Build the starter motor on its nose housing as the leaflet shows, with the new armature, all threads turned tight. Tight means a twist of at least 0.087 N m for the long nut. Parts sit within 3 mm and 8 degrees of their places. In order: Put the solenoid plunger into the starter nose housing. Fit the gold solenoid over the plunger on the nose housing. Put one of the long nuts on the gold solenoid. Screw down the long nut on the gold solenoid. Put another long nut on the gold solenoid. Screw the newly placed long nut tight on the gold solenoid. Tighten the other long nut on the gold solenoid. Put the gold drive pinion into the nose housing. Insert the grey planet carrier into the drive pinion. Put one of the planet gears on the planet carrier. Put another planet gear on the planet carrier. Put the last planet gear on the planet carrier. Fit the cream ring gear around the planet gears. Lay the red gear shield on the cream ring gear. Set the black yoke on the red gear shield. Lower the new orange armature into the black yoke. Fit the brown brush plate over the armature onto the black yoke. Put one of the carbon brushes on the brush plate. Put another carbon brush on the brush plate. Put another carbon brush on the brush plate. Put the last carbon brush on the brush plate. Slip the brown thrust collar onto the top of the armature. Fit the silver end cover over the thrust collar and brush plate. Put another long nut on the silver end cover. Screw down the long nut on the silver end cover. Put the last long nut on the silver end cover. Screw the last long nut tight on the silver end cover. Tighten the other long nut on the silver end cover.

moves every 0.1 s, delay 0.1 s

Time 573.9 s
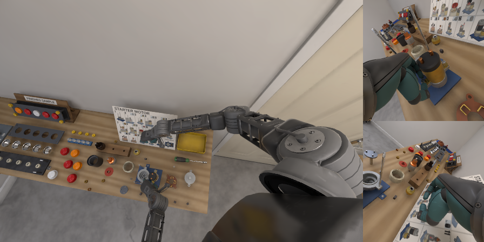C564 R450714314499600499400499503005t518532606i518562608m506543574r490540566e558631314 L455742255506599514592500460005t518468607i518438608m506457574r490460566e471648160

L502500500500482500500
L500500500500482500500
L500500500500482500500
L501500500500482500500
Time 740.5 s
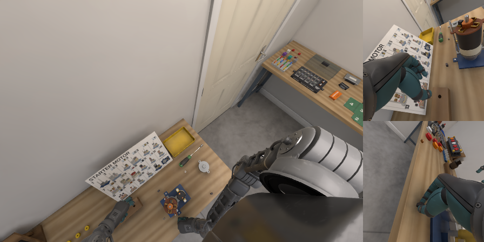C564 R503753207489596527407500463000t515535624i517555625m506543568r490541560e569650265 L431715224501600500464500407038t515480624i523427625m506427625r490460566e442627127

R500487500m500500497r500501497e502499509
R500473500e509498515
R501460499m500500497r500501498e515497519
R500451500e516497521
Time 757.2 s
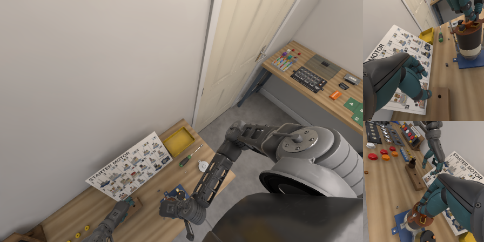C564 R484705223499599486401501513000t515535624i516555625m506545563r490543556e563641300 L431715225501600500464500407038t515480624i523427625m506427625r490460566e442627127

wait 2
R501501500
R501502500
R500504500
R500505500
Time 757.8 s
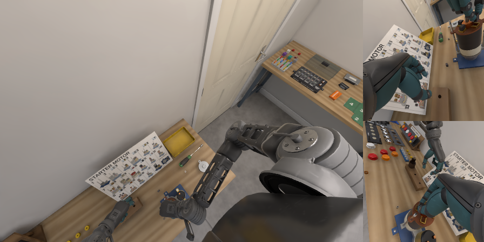C564 R484706223499599486401501513000t515535624i516555625m506545563r490543556e563641300 L431715224501600500464500407038t515480624i523427625m506427625r490460566e442627127

R500506500
R500506500
R500505500
R500504500
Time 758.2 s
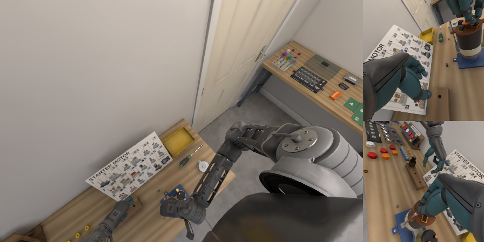C564 R484708223499599486401501513000t515535624i516555625m506545563r490543556e563641299 L431715224501600500464500407038t515480624i523427625m506427625r490460566e442627127

R500504500
R500504500
hold
hold
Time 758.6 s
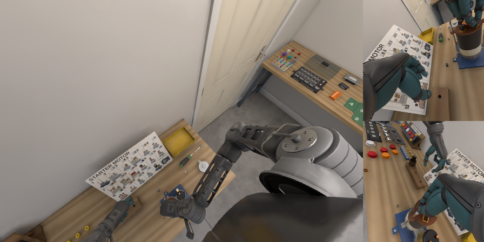C564 R484710223499599486401501513000t515535624i516555625m506545563r490543556e563642299 L431715224501600500464500407038t515480624i523427625m506427625r490460566e442627127

hold
Rt501505499i501495499
Rt500500499i500499500
Rt500498500i500502500
Rt500497500i499503499
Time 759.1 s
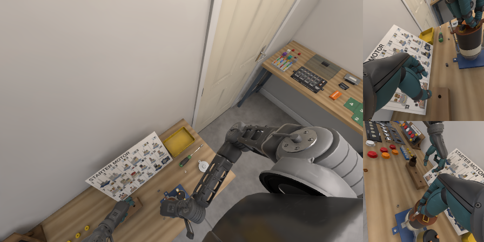C564 R484710223499599486401501513002t515533624i516556626m506545563r490543556e563641299 L431715224501600500464500407038t515480624i523427625m506427625r490460566e442627127

hold
Ri500502500
Rt500501500i499504500m500500503r500499504
Rm500499506r500498506
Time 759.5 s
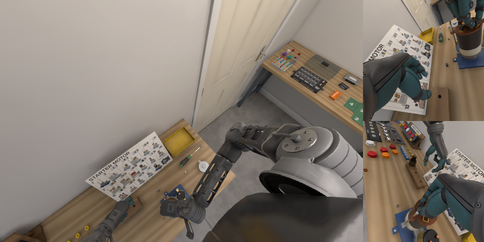C564 R484710223499599486401501513006t515531624i516558625m506545563r490543556e563641299 L431715224501600500464500407038t515480624i523427625m506427625r490460566e442627127

Rm500499504r500498507
Ri500501501m500499506r500499505
Rm500499505r500500504
Rm500500505 Lt500501500i500498501m500501500
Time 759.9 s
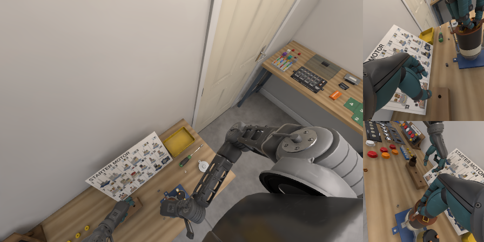C564 R484710223499599486401501513005t515532624i515562626m506544570r490540564e563641299 L431715224501600500464500407038t515480624i523427625m506427625r490460566e442627127

Lt500508501i499490502m499509496
Rt500499501 Lt500519501i496479501m499522480
Lt500527499i495474498m500527461
Lt500524497i494480496m501518458
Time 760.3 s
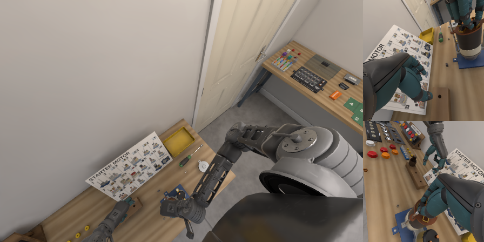C564 R484710223499599486401501513006t515532624i516562626m506544574r490540566e563641299 L431715224501600500464500407051t515493626i521410627m505445611r490460566e442627127

Li495489497
Lm501502491
Lm500500497
Lm500499498
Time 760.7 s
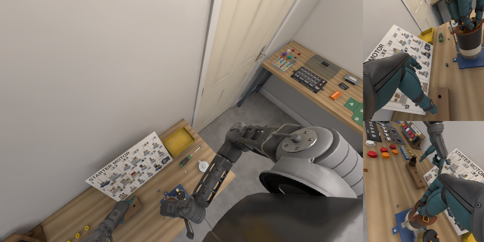C564 R484710223499599486401501513006t515531625i516562626m506544574r490540566e563641299 L431715224501600500464500407071t515512623i515394623m506457576r490460566e442627127

hold
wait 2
L503503502500501500500t500482502i500512502
L506505504500502500500
L509507506500503500500t500485501i500513501
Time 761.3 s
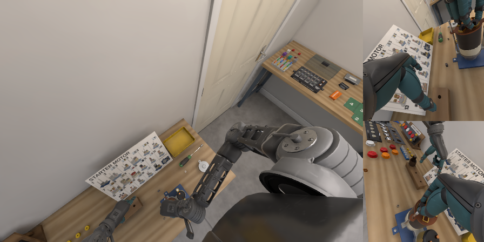C564 R484710223499599486401501513006t515531625i516562626m506544574r490540566e563642299 L432716225501600500463500407053t515499625i515404626m506456574r490460566e443628128

L510508507500504500500t500489500i500511500
L511510508500505500500t500487500i500511500
L512511508500505500500t500487500i500510500
L514512509500505500500t500489500i500511500
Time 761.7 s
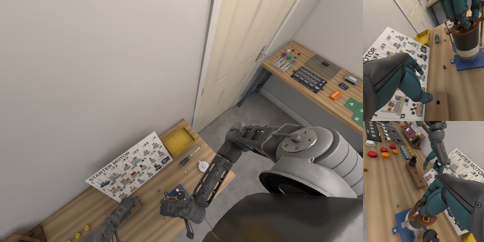C564 R484710223499599486401501513006t515531625i516562626m506544574r490541566e563642299 L437720228501600500457500410031t515484625i515418626m506456574r490460566e444631132

L515512510500506500500t500491500i500511500
L515513511500506501500t500499500i500506500
L514513510500506501500t501491498i501511498m500500499r500500499
L514513510500506500500t500497500i500505500m499500500r500500501
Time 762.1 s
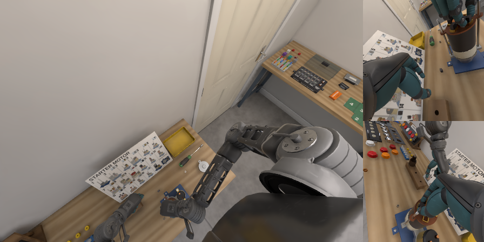C564 R484710223499599486401501513006t515531625i516562626m506544574r490541566e563642299 L443726233500600500449500414018t515476624i516430625m506456574r490460566e446635137

L515512510500506500500t500489497i501512497m500500499r500500499
L515512511500506500500t499501500i499500500m500500501r500500501
L515513510499506500500i499498501
L515513510500506500500
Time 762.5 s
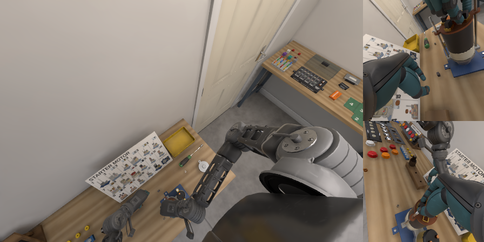C564 R484710223499599486401501513006t515531625i516562626m506544574r490541566e563642299 L449731237500600499442499419011t515472624i515434625m506456574r490460566e448639144

L515512510500506500500t500502501
L514512509500505500500
L513511510500505500500
L512510508500505500500
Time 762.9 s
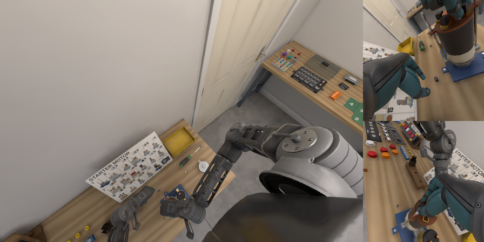C564 R484710223499599486401501513006t515531625i516562626m506544574r490541566e563642299 L455736241500600499436499424014t515474624i515433626m506456575r490460566e450642150

L510509508500505500500
L509508506500504500500
L508507505500503500500
L507506505500503500500
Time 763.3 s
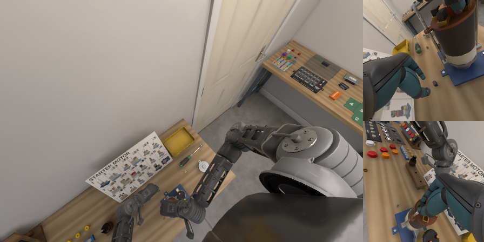C564 R484710223499599486401501513006t515531625i516562626m506544574r490541566e563642299 L459740244500600499431500428014t515474624i515433626m506456575r490460566e451643155

L506506505500503500500
L506505504500502500500
L506505503500502500500
hold
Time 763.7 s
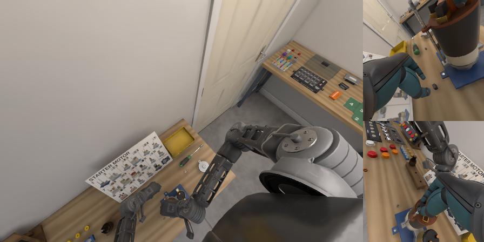C564 R484710223499599486401501513006t515531625i516562626m506544574r490541566e563642299 L462742245500600499428500430014t515474624i515433626m506456575r490460566e452644158

hold
hold
L502510498
L504519496
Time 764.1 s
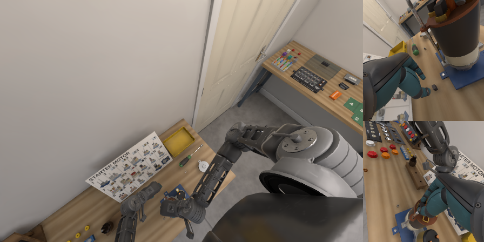C564 R484710223499599486401501513006t515531625i516562626m506544574r490541566e563641299 L462744245500600499428500430014t515474624i515433626m506456575r490460566e453645159

L504522497
L501519499
L499515500
L500511500
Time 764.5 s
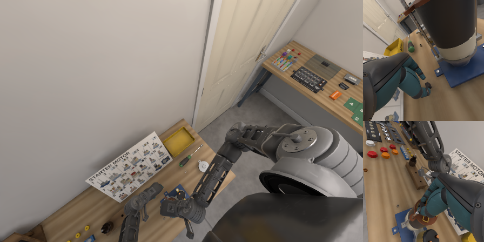C564 R484710223499599486401501513006t515531625i516562626m506544574r490540566e563642299 L463752244500600499428500430014t515474624i515433626m506456575r490460566e456646164

L500506500
hold
hold
L500500500t500494500i500506500
hold
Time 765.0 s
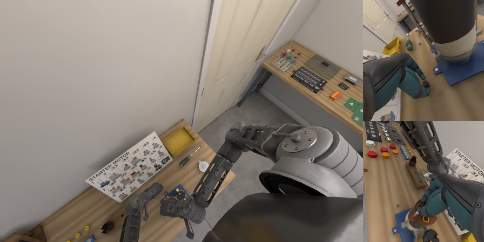C564 R484710223499599486401501513006t515531625i516562626m506544574r490541566e563642299 L463753244500600499428500430012t515472625i515434626m506456575r490460566e456646165

Lt500494500i500507500
Lt500495500i501507500
Lt500495500i501507500
Lt500498499i500504499
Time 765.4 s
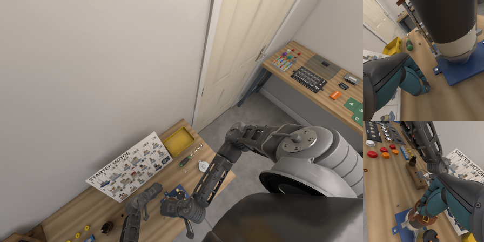C564 R484710223499599486401501513006t515531625i516562626m506544574r490541566e563641299 L463753244500600499428500430003t515467625i516441627m506456575r490460566e456646165

Lt501494498i501507497m500500498r500500499
Lt501489496i502511495m500500497r500500497
Lt502487496i502511496m500500497
Lm500500497r500500497
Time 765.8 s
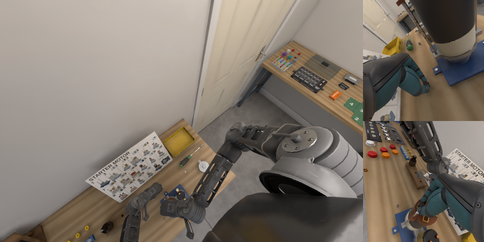C564 R484710223499599486401501513006t515531625i516562626m506544574r490541566e563642299 L463753244500600499428500430002t515466624i516442625m506456572r490460564e456646165

Lm500500497r500500497
Lt501489496m500500497r500500497
hold
L500498500t501489497m500500497r500500497
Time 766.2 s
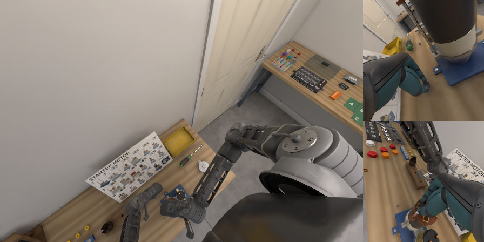C564 R484710223499599486401501513006t515531625i516562626m506544574r490541566e563641299 L463753244500600499428500430002t515466624i516442626m506456569r490460560e456646165

L499489497
L497481490m500500497r500499497
L492484475
L489494462m500500497
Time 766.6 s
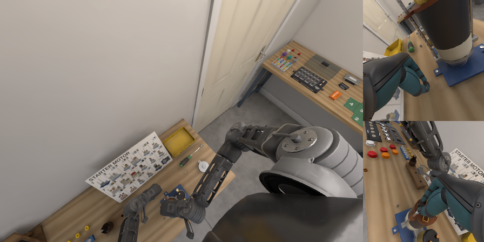C564 R484710223499599486401501513006t515531625i516562626m506544574r490541566e563641299 L462748240500600499428499430002t515466624i516442626m506456565r490459557e453644157

L489502458r500499499
L491505464
L493509475
L495512484
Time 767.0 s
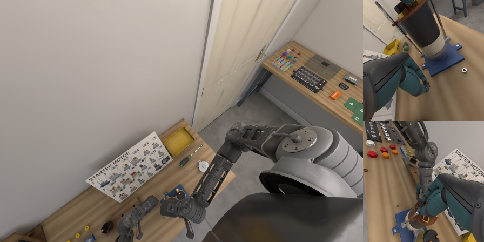C564 R484710223499599486401501513006t515531625i516562626m506544574r490541566e563641299 L458749225500600499428500430002t515466624i516442626m506456563r490458556e452642147

L498509492
L500503498
L500500500500500501500
hold
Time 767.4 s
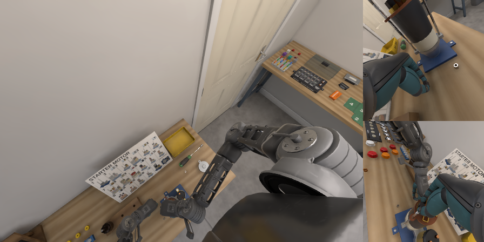C564 R484710223499599486401501513006t515531625i516562626m506544574r490541566e563641299 L457752223500600499428499430002t515466624i516442626m506456563r490458556e453642147

hold
hold
L500502500
L500504500501500500500
L500505500
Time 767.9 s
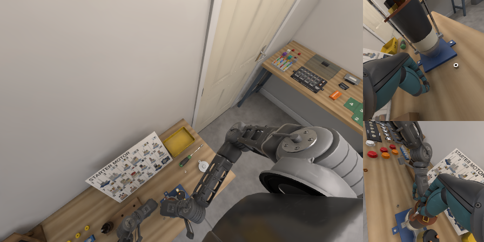C564 R484710223499599486401501513006t515531625i516562626m506544574r490541566e563642299 L457752223499600499428499430002t515466624i516442626m506456563r490458556e453642147

L500504500
hold
hold
L500500500
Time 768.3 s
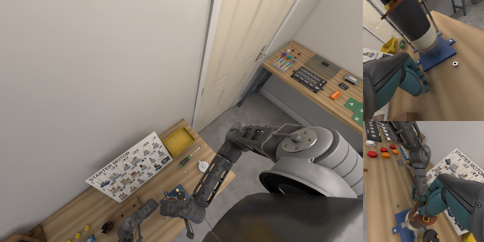C564 R484710223499599486401501513006t515531625i516562626m506544574r490541566e563641299 L457753223499600500428500430002t515466624i516442626m506456563r490458556e453642148

hold
Lt501492497i501509497m500499499r500499500
Lt500497499i500503499m500499500
Lt500501500i500499500m500501500r500501500
Lt500503500i500497500m500501500r500501500
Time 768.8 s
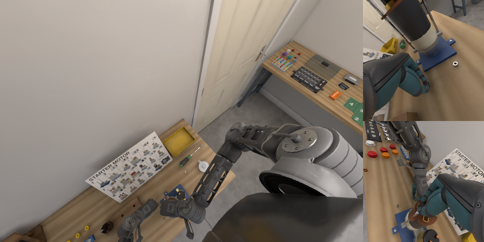C564 R484710223499599486401501513006t515531625i516562626m506544574r490541566e563641299 L457753223499600500428500430003t515467624i516441626m507455563r490457556e454642148

Lt500505500i500495500
Lt500508500i499491500m500499504r500501504
Lt500504500i499494500m500501505r500501505
Lm500501508r500500507
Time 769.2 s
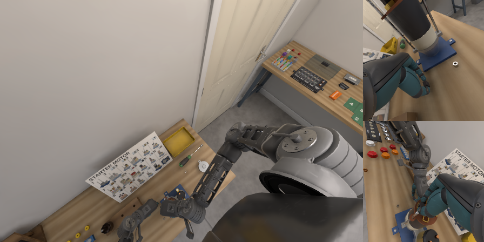C564 R484710223499599486401501513006t515531625i516562626m506544574r490541566e563641299 L457753223499600500428500430013t515473624i515434626m507456565r490459558e454642148

Lr500501506
Lm500500505
hold
Lr500500501
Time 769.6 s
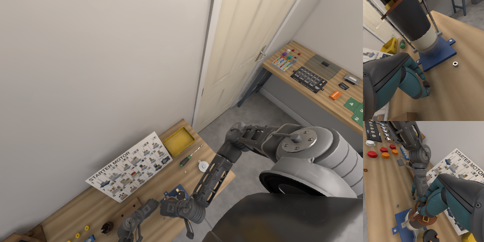C564 R484710223499599486401501513006t515531625i516562626m506544574r490541566e563641299 L457753223499600500428500430014t515474624i515432626m507457573r490460565e454642148

hold
Lm499499501
Le489496501
Le478492503
L499500500e473490505
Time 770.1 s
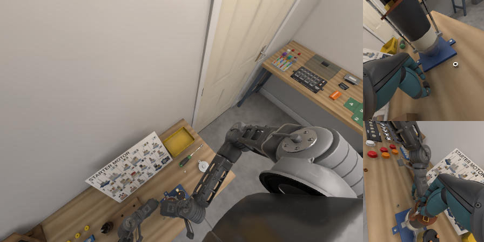C564 R484710223499599486401501513006t515531625i516562626m506544574r490540566e563642299 L457753223499600500428500430014t515474624i515432626m506456574r490460566e449641148

Le475490507
Le477489509
Le478489511
L500500500e480490512
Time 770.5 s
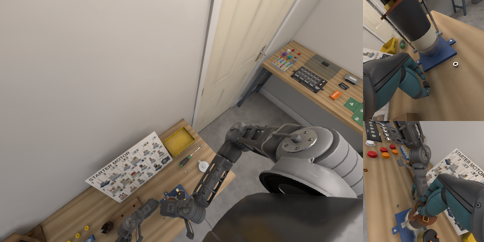C564 R484710223499599486401501513006t515531625i516562626m506544574r490541566e563641299 L457753223499600500428500430014t515474624i515432626m506456574r490460566e439636152

Le481490512
L501500499e483490513
Le484491513
Le486492513
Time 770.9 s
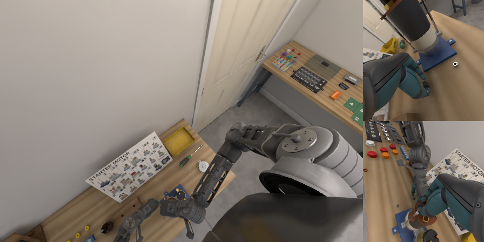C564 R484710223499599486401501513006t515531625i516562626m506544574r490541566e563641299 L457753223499600500428499430014t515474624i515432626m506456574r490460566e432632157

Le488492513
R500500500 Le489492514
L500500500e491493513
Le492494512
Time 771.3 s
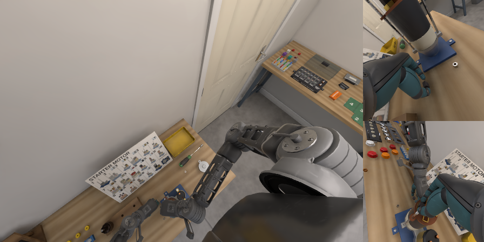C564 R484710223499599486401501513006t515531625i516562626m506544574r490540566e563642299 L457753223499600501428500430014t515474624i515432626m506456574r490460566e427629163

Le493494512
Le494495511
L500500500
hold
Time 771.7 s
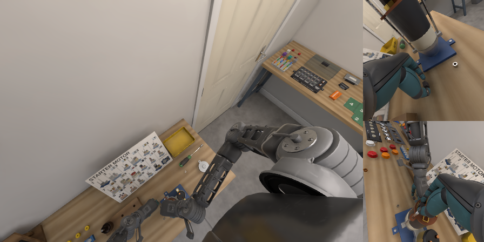C564 R484710223499599486401501513006t515531625i516562626m506544574r490540566e563642299 L457754223499600501428500430014t515474624i515432626m506456574r490460566e425628166

hold
hold
R500488500 L500492500500497499500
R501476503e500496508 L501486499500493499500i500502499
R508476515502501500500e507491517 L500487500500488499500t501495499i501507498m500500499r500500499
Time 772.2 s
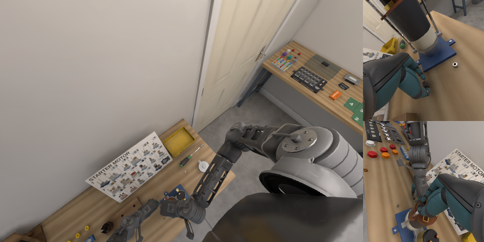C564 R485707223499599486401501513006t515531625i516562626m506544574r490541566e563641300 L457751223500600500431500428014t515474624i515432626m506456574r490460566e423625165

R517484529503501499500 L500493500500484498500t501500500i500501500m501500500r499500500
R524496538503500499500 L501496501500482497500t500497500i500503500r500500499
R525505542503500500500 L500497499500482498500t500494499i500506499m500500497r500499498
R526510543503500500500e528477525 L499496500500482498500t500490497i501510497r500500497
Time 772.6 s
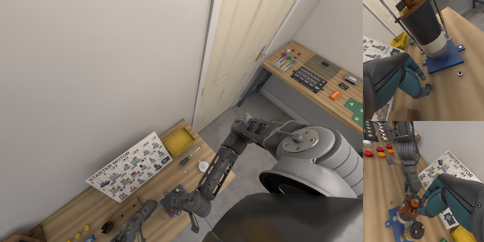C564 R492702236499599489401501514006t515531625i516562626m506544574r490540566e573634310 L457748223502600500449502414009t515471624i515437625m507456574r490460565e424626157

R526510543503500500500e526475524 L500496499500482498500t500502501i500497501m499500501r500500501
R525510543503500500500e526474521 L499496500500482498500i499493502m500500502
R525510543503500499500 L500497500500482498500m500500502
R525511542503500499500 L498497500500481498500m500500501r500500501
